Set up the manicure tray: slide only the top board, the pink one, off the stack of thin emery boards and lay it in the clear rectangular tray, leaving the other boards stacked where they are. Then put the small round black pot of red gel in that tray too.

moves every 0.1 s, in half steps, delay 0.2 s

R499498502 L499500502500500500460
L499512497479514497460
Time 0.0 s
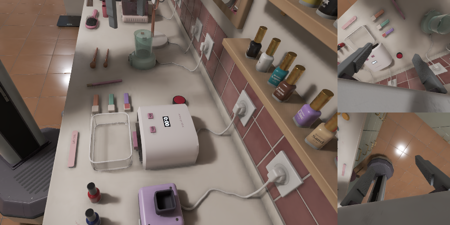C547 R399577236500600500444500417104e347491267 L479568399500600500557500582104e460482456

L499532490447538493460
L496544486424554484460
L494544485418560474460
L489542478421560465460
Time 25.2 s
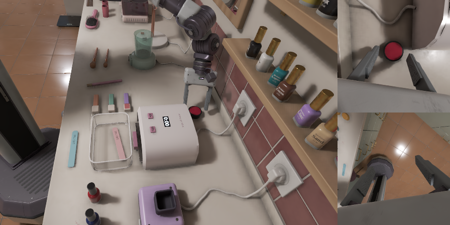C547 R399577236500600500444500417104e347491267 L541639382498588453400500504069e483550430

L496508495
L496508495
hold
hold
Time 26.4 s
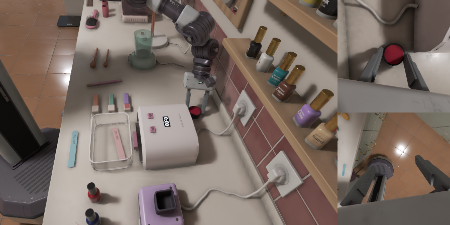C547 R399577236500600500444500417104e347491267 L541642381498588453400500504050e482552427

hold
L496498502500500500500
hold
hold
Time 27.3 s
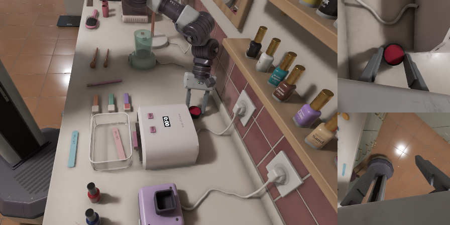C547 R399577236500600500444500417104e347491267 L541642381498588453400500504050e482553427

L485454519
L474444526
L455434534
L435432534499504502500
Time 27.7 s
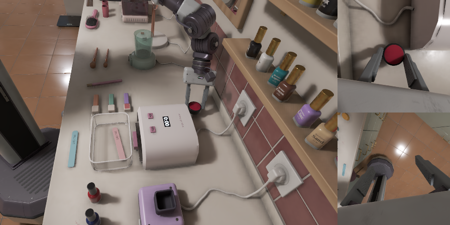C547 R399577236500600500444500417104e347491267 L539635384499588453400500504050e483546438

L419436517499524502500
L407440494499546502500
L406448472502560501500
L405452460502562501500
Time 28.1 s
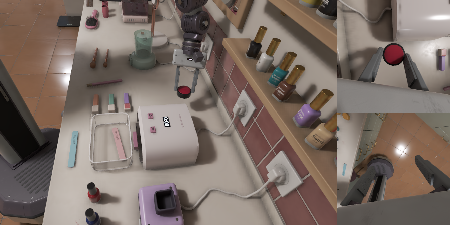C547 R399576237500600500444500417104e347491267 L523622387492588454402501519050e480537455

L407456454501562503500
L407460452499562502500
L406468447499562502500
L411482443502560501500
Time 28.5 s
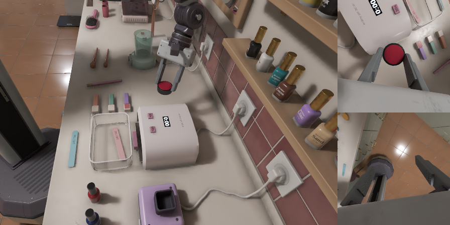C547 R399577236500600500444500417104e347491267 L505613378473588462419501559050e482529448

L419496436502560501500
L425506430500560500500
L426512428499556502500
L427516429500548500500
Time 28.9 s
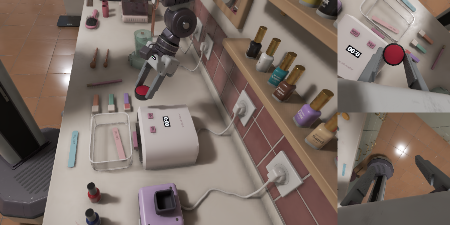C547 R399577236500600500444500417104e347491267 L488611365459588478452500588050e483526430

L430516428500528500500
L433514428
L441514434
L449512444
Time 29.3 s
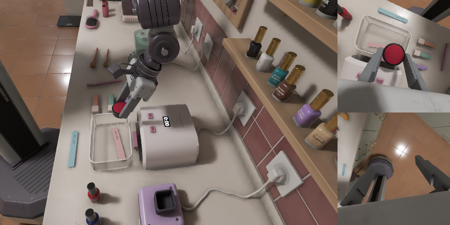C547 R399577236500600500444500417104e347491267 L474615349455588488473499596050e482527412

L462508458
L473504471
L484502484
hold
